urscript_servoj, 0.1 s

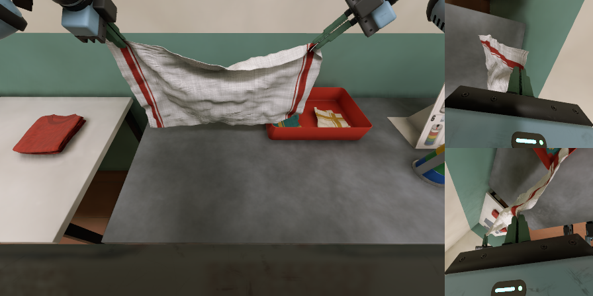R joints 116 39 -68 60 -68 90 61, 628 -239 390, 15 61 -78, -51 -63 -59, 2. L joints 122 44 -75 93 -107 86 -46, 625 251 393, 59 -3 -81, 81 -5 59, 2. Torso joints 453. Base. Head 0 52. Camera 161 0 561, 62 0 -79, 0 -100 0
servoj([2.0333, 0.6733, -1.1797, 1.0532, -1.1862, 1.5715, 1.0701]) # right
rq_move(250) # right
servoj([2.1222, 0.7636, -1.3175, 1.6148, -1.8692, 1.5053, -0.8062]) # left
rq_move(250) # left
set_torso([0.453])
set_base([0.000, 0.000, 0.0000])
set_head([0.0008, 0.9064])

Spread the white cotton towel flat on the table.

servoj([2.0108, 0.6884, -1.1848, 1.0858, -1.1966, 1.5573, 1.0517]) # right
rq_move(255) # right
servoj([2.1052, 0.7736, -1.3246, 1.6361, -1.8749, 1.5094, -0.7784]) # left
rq_move(242) # left
set_base([0.000, 0.000, -0.0001])
